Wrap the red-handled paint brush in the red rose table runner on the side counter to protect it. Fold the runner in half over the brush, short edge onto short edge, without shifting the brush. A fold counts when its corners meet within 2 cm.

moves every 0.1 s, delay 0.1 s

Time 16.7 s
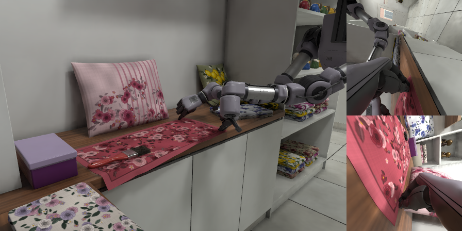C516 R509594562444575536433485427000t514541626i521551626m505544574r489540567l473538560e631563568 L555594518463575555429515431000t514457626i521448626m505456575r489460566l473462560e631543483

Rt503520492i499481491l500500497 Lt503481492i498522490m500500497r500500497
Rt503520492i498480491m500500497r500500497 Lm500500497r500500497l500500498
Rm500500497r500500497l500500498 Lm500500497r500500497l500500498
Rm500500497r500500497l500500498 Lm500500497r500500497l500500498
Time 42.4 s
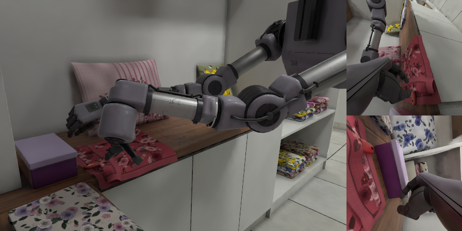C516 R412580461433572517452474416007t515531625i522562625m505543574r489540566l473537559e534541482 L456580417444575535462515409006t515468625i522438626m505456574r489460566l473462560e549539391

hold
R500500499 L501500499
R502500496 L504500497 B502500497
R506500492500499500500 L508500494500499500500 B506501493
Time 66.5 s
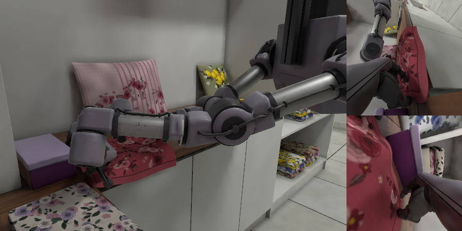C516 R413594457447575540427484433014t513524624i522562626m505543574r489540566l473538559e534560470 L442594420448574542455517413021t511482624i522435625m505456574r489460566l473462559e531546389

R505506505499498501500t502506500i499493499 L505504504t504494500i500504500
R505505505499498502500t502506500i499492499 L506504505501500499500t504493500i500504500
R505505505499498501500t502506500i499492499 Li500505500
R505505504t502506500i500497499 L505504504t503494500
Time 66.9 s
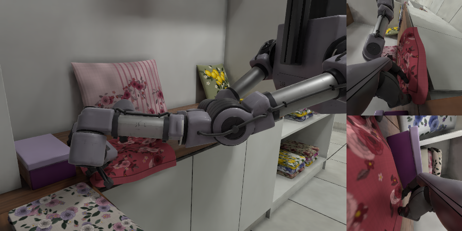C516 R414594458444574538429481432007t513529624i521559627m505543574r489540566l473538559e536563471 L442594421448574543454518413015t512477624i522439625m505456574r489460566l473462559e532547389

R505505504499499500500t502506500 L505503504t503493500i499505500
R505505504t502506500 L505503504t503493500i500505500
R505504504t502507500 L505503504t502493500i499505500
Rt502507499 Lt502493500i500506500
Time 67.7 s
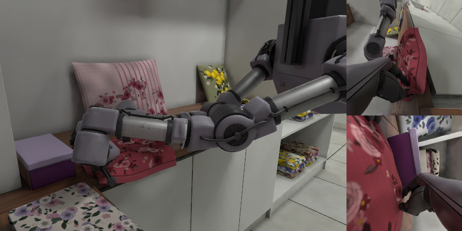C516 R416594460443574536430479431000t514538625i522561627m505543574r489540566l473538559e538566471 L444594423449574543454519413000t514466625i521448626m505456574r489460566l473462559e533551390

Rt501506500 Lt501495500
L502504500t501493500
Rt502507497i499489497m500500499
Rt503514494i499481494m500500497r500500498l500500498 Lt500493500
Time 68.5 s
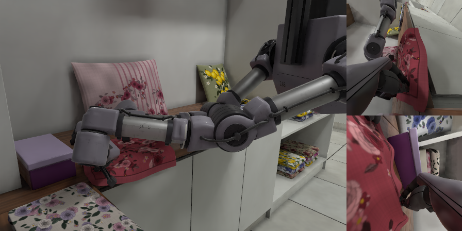C516 R415594460443574536430479431000t512548623i521552625m505543571r489540563l473538557e538566471 L444594423449574543454519413000t514457625i521448626m505456574r489460566l473462559e533551390

R502495500t506516493m500500497l500500498 L501490499499499500500t501528500i503474501m500500501r500500501
R500493500i499483492m500500497r500500497l500500498 L499490498t500525499i502476499
R500492501m500500497l500501498 L498493498499499500500
R501493501t506515494m500500497r500501497l500501498 L497495497499499500500
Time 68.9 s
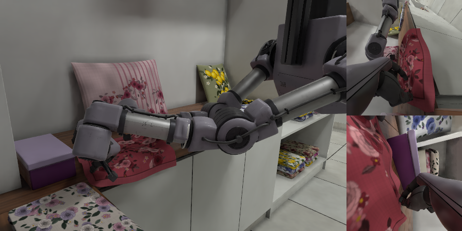C516 R416593460443574536430480431000t511549623i521551625m505544568r489540560l473538555e538566471 L444591422448575542455518413026t515482625i523425627m505457574r489460566l473462559e534552391

R501493501m500500497l500501498 L498496497498499501500
R501494501m500500497r500501498l500501498 L498497497498499501500
R501494501t505509496i499489495m500500497r500501498l500501498 L499497497499499500500
R501496501t504499499i500498499m500500497r500501498l500501498 L498497497499498500500
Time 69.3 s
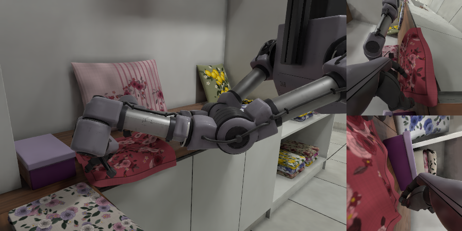C516 R417590460443574536430480431000t511548623i521551625m505544565r488541557l472539552e538566471 L443589421447575540456516412035t515488624i524419626m505456574r489460566l473462559e534552391

R500496500t503499499i500499499m500500499r500501500l500501500 L498497497
R500498500i500498499m500500502r500500502l500499502 L499497498498499501500
Rm500500503r500499504l500499503 L498496497498499501500
Rm500500503 L498497498
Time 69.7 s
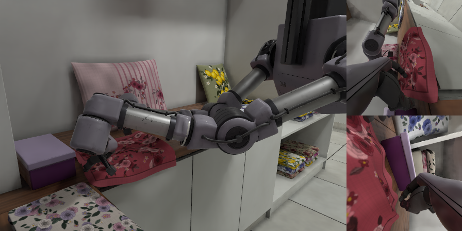C516 R417588460443574536430480431000t513545623i521552625m505544564r488542556l472540551e539566471 L442587420446575538457514411036t515489624i524419626m505456574r489460566l473462559e534552391

Rm500500502l500499502
R500500500t502502499m500500502r500500501
Rr500500501
Ri500498500
R499500498501501499500t502501500i500499500r500500501
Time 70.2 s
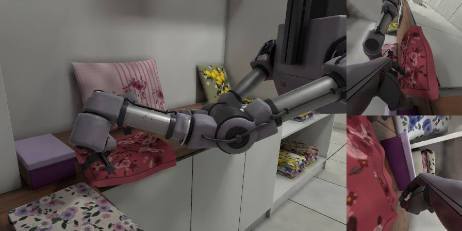C516 R417588460443574536430480431000t513545623i521552625m505544568r488541560l473538554e539566471 L442587419446576536458513410036t515489624i524419626m505456574r489460566l473462559e534552391

R496499493502502498500t501494501i500505501m500499502r500500502l500500502
R495497490502503497500t501483501i501513501m500499505r500499504l500499504
R495497492t501479501i502517501m500500506r500499505l500499505 L500500499
R497499496500500500500r500499504
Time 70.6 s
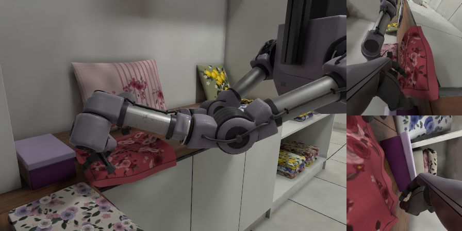C516 R416588458446575539428483433000t514539623i521557626m505543570r489541562l473538556e536563469 L442587419446576536458513410036t515489624i524419626m505456574r489460566l473462559e534552391

R498501498499499501500
R498502498i500502499
R498502497t501500500
R498501497
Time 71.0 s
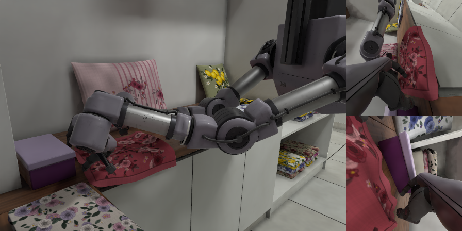C516 R415588457446575538428482432019t514523624i522570626m505544574r489540566l473537560e535561469 L442587419446576537458513410036t515489624i524419626m505456574r489460566l473462559e534552391

R497502497501500500500i500499500
R497504498501501499500
R497506498501502498500
R498508499
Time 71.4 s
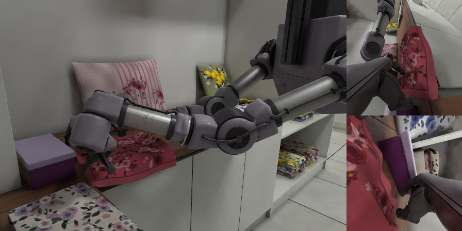C516 R414589456446575539428483433018t515523624i522569626m505544574r489540566l473537560e534559469 L442587419446576536458513410036t515489624i524419626m505456574r489460566l473462559e534552391

R499510499
R500510500
R500509500
R500507500
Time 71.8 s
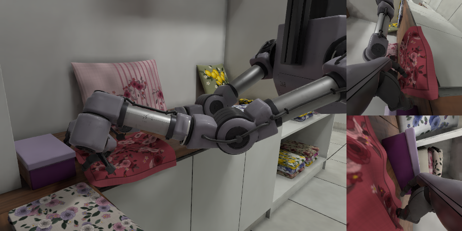C516 R413592455448575540427485434018t515523624i522569626m505544574r489540566l473537560e533558469 L442587419446576536458513410036t515489624i524419626m505456574r489460566l473462559e534552391

R500505500
R500504500
hold
Rt502500501
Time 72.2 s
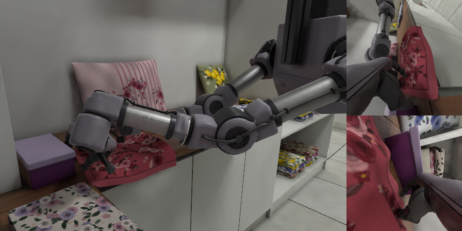C516 R413594455448575540427484434018t513524624i522569626m505544574r489540566l473537560e533558470 L442587419446576536458513410036t515489624i524419626m505456574r489460566l473462559e534552391

R501503501
Rt503501501
hold
Rt502503500i500497500
R501504502500501499500t502506500i500495500
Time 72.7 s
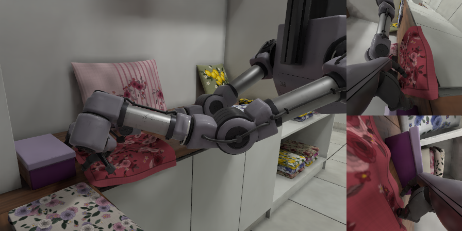C516 R413594455448575540427485434017t513524625i522569626m505544574r489540566l473537560e533558469 L442587419446576537458513410036t515489624i524419626m505456574r489460566l473462559e534552391

R502504503500500500500i500495500
R504504503498498502500t502505500i500494500
R505503503497496504500t502505500i500494500
R505503503497496503500i500494500
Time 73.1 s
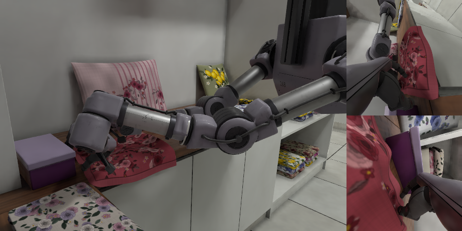C516 R414594456446575539428483433008t513530624i522563626m505544574r489540566l473537560e534560470 L442587419446575537458513410036t515489624i524419626m505456574r489460566l473462559e534552391

R504502503t502504500i499494500
R503502502t502504500i500494499
R503502502500500500500i499493499
R504502502t501504500i499493499
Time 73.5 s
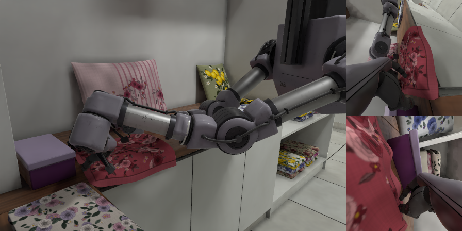C516 R415594457443574536430480431000t514535624i521556626m505544574r489540566l473537560e537563470 L442587419446575537458513410036t515489624i524419626m505456574r489460566l473462559e534552391

R503502502t501504500
R502502502t501504500i499494499
Rt501504500i500494498
Rt501504500
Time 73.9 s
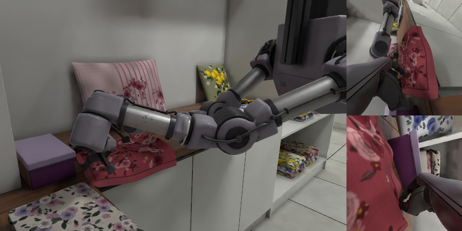C516 R415594458443574536430480431000t515539624i521551626m505544574r489540566l473537560e538565471 L442587419446576536458513410036t515489624i524419626m505456574r489460566l473462559e534552391

Rt500505500i499495498
Rt501506500i500497499
R501501500
R501499500t501506499
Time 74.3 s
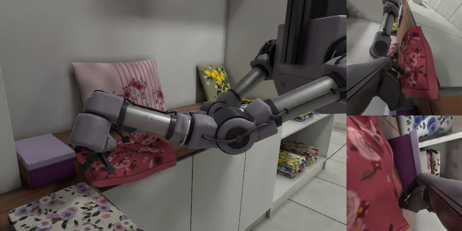C516 R415594458443574536430480431000t514541625i521551625m505544574r489540566l473537560e538565471 L442587419446576536458513410036t515489624i524419626m505456574r489460566l473462559e534552391

R501498500t501506499
R500495500
R500493500t502510497i500494498l500500499
R500491500t503518494i499486494m500500497r500500497l500500498
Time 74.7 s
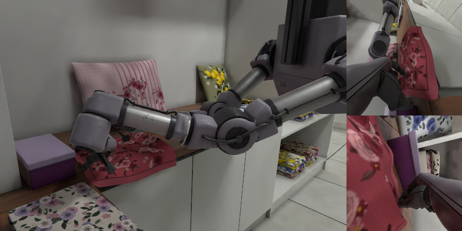C516 R416593458443574536430480431000t514543626i521552626m505544574r489540566l473537560e538565470 L442587419446576537458513410036t515489624i524419626m505456574r489460566l473462559e534552391

R500492500t503524490i498478490l500500497
Rm500500497r500500497
Rt503497500i500499500m500500497r500500497l500500497
Rt504495501m500499499r500501499l500501499
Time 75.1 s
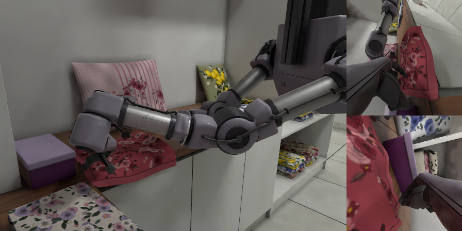C516 R416590458443574536430480431000t510549623i520547624m505544571r489540563l473537557e538564470 L442587419446576537458513410036t515489624i524419626m505456574r489460566l473462559e534552391

Rm500499501r500500501l500501501
Rt503497500m500499503r500500503l500500503
Rt503498500m500500503r500500503
R501497500501501499500t503496500i500503501
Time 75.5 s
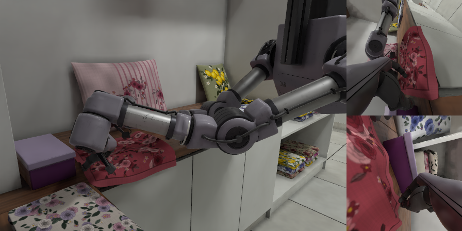C516 R416590458443574536430480431000t511544624i521549625m505543572r489540564l473538558e538564470 L442587419446576536458513410036t515489624i524419626m505456574r489460566l473462559e534552391

R502493501502503498500t502488501i501512502r500500502l500500501
R504490502502503498500t501479501i502521502m500500501
R506491505t501479500i502520500l500500501
R508494508500499500500i502518499
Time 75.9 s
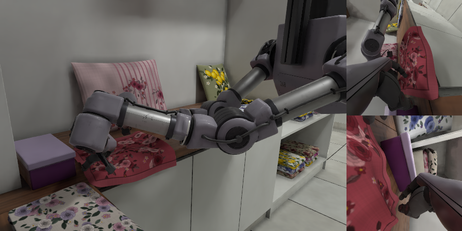C516 R417587459446574539428483433009t513529625i522562628m505543574r489540566l473538559e538564469 L442587419446576536458513410036t515489624i524419626m505456574r489460566l473462559e534552391

R509497509i501508498
R509499509499499500500t501498500
R507500507t501500500i500499499
R505502505
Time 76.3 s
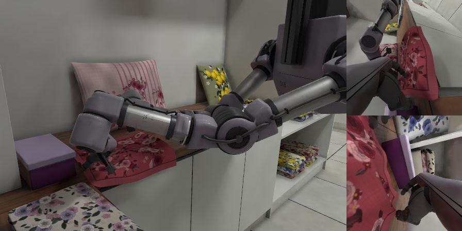C516 R421586462445575538429482432024t514519624i523574626m505543574r489540566l473538559e541567470 L442587419446576537458513410036t515489624i524419626m505456574r489460566l473462559e534552391

R502505504500500501500
R500507501500500500500
R498509499501501499500
R497509498501502499500
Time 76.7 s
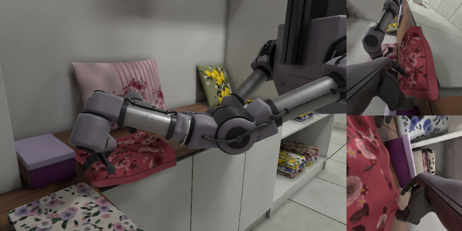C516 R421588463445575538429482432024t515519624i523573626m505543574r489540566l473538560e542569470 L442587419446576537458513410036t515489624i524419626m505456574r489460566l473462559e534552391

R497510497501501499500
R498510498
R499509499
R500507500
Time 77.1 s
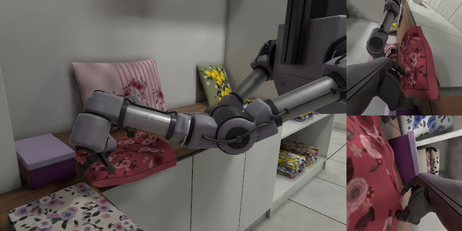C516 R420592462447575539428484433024t515520624i523573626m505543574r489540566l473538560e541568470 L442587419446576536458513410036t515489624i524419626m505456574r489460566l473462559e534552391

R500505500
R500503500
hold
hold
R499499498500499499500t502495501i500504500 L501501500499501500500t500503500i500497500
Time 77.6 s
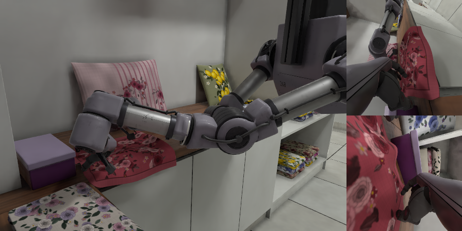C516 R420594462446575539428484433023t514520624i523573626m505543574r489540566l473538560e541569471 L442587419446576536458513410036t515489624i524419626m505456574r489460566l473462559e534552391

R497495496501497498500t502491500i500507500 L501501500499502500500t501506500i501493500
R496492495t503486500i501510500 L501501500499503500500t501509500i501490500
R496492497501500498500t501485500i501511500 L502500500499503500500t500511500i501489500
R497495497501501498500t500489500i501511500 L503500501499503501500t500512500i501489500
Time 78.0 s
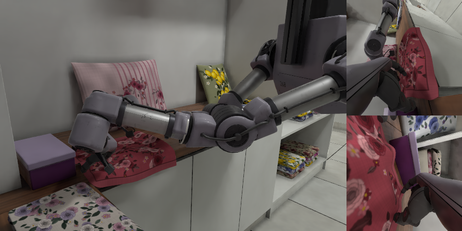C516 R419592461447575539429486431038t516509624i524582626m505543574r489540566l473538560e539567470 L442587419447576537455512411047t515495624i524411626m505456574r489460566l473462559e534551391

R497496498502502498500t499491500i501511500 L503500501499503501500t500509500
R497498498t499492500i501511500 L503501501500503500500
R497498497501501499500t500493500i501508500 L503500501500503500500i500499500
R497500497501501499500 L503500501499503500500
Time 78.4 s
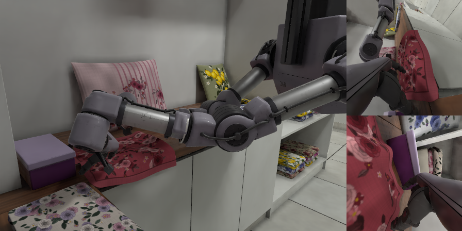C516 R418590460450576542427489432058t515497624i525596626m505543574r489540566l473538560e537563470 L444587420448576539452511413062t515506624i525402626m505456574r489460566l473462559e533551391

R497500498501502499500t500498500 L503500501499504500500
R497500498 L503500501500504500500
R497499498501501499500 L502500500500503500500
R497500497 L501503501499503500500
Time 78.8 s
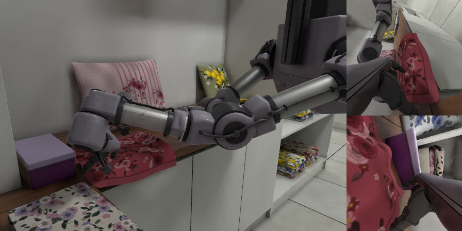C516 R417590459452576543426491433062t515494624i525599626m505543574r489540566l473538560e535561469 L445587420449576541447510416062t515506624i525401626m505456574r489460566l473462559e533549391

R498500497 L500504502499503500500
R497500498 L500504502500502500500
R497500498 L500505501
R497501498500501499500 L500506500
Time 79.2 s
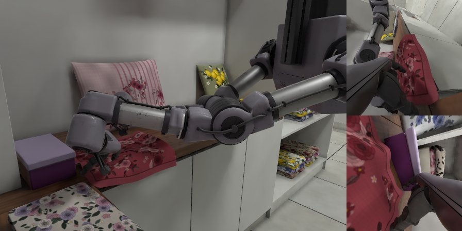C516 R416590458452576544426492434062t515494624i525599626m505543574r489540566l473538560e534559469 L445589421451576542444510417062t515506624i525401626m505456574r489460566l473462559e532547391

R498503498501501498500 L500506500
R498504499501502498500 L500506500
R498506500501502499500 L500507500
R499507500501501499500 L500508500
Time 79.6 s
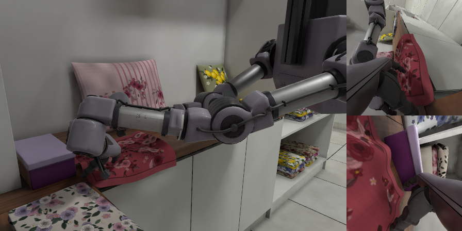C516 R415592458455577546424494435062t515494624i525599626m505543574r489540566l473538560e532556469 L445592421451576542444510417062t515506624i525401626m505456574r489460566l473462559e531546391

R499508500 L500508500
R500507500 L500507500
R500506500 L500506500
L501505500
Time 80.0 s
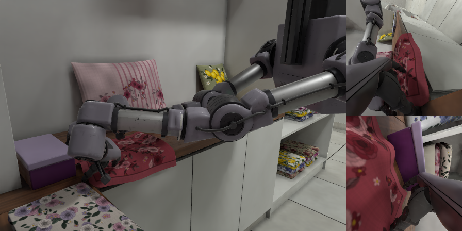C516 R414594458456576547424495436063t515493624i525598626m505543574r489540566l473538560e531554469 L445594421451576542444510417062t514506624i525401626m505456574r489460566l473462559e531545391

Ri500501500 L501504500
Rt501502500 Li500501499
Lt503500500
hold
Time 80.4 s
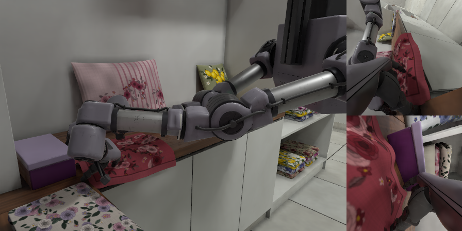C516 R414594458455576547424495436063t514493624i525598626m505543574r489540566l473538560e531554469 L445594421450576542444509417062t513506624i525401625m505456574r489460566l473462559e531544391

Lt504500500
Rt501506501i500498500 Lt502496501i499506501
R503505502t501507501i500496500 L503503502501501499500t502494500i499509501
R504505503t501507501 L504503503
R504504503t501506500i500495500 L505503504i499507500
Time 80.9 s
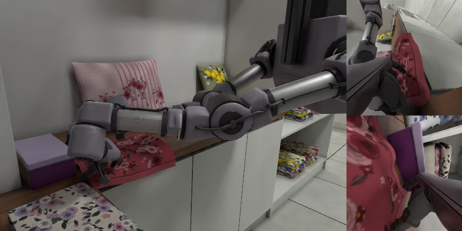C516 R414594458455576546424494435060t514495624i525598626m505543574r489540566l473538560e531555469 L445594421450576542444509417061t513506624i525404625m505456574r489460566l473462559e530544391

R505505504t501505500i499494500 L505504504501501499500t502493500i499506500
R505505503t501505500i499494500 L505504504t502492500i499506500
R505505503t501506500i499493500 L505503503t503492501i500507501
R505505503t501506500i499492500 L505504503t502492501i499507501
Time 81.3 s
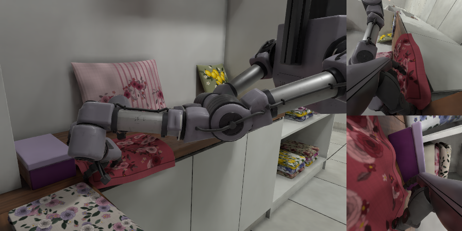C516 R415594458455576546424494435054t514501624i525596625m505543574r489540566l473538560e532557469 L445594422451576543444510418051t512500624i524410625m505456574r489460566l473462559e531545391

R506505504t501506501i499492501 L505504503501501499500t503493501
R505505504t501506500i499491501 L505504503i500504500
R505505504t501505500 L505504504
R506505504 L505504504i500503499
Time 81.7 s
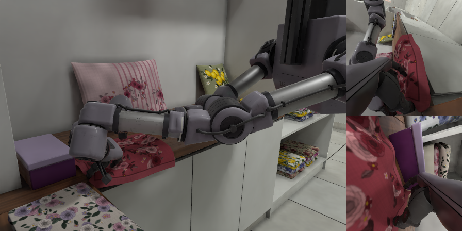C516 R416594459455576546424494435046t514506624i525591625m505543574r489540566l473538560e534559469 L446594423451575544443510419044t512495624i524415626m505456574r489460566l473462559e532547392

R506505504t500504500 L505503504i500504500
R506505504t500504500 L506503504499499499500i500505500
R506505504500499500500i499494500 L506502504498498500500t503501500i500505500
R507505504499498501500t500503500 L506501504498498500500t502502500i499505500
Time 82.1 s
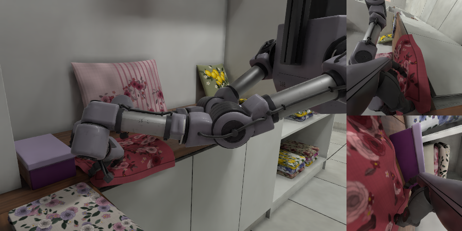C516 R417594460455576546424494435040t515511624i524589626m505543574r489540566l473538560e535560469 L447594424451576543443510418041t513494624i524420626m505456574r489460566l473462559e533550393

R507504504498497502500 L506501504498498501500i499505500
R506503503497496502500t501501500i500495500 L505500503498497501500i500505500
R506502504497495503500t501501500i499495500 L505501503i499505500
R506501504497495504500i500495500 L504501503i499505500
